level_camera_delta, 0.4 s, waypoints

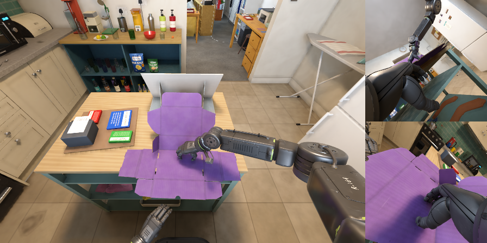R 23 618 338, -1 100 1, -98 -1 20, 44, tips 13 15 104, 17 69 106, 3 75 105, -10 76 102, -23 77 91. L -70 718 120, 44 68 58, -41 73 -55, 60, tips 13 -3 104, 18 -75 105, 4 -75 105, -10 -76 102, -23 -76 91. Base. Head 0 47. Camera 1493, 0 73 68, 100 0 0

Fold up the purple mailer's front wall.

R503509499500500500513t499490501i500504500m500500500r500500500l500500500 L501496539500500500501t500501500m500500500r500500500l500498499 B500500500
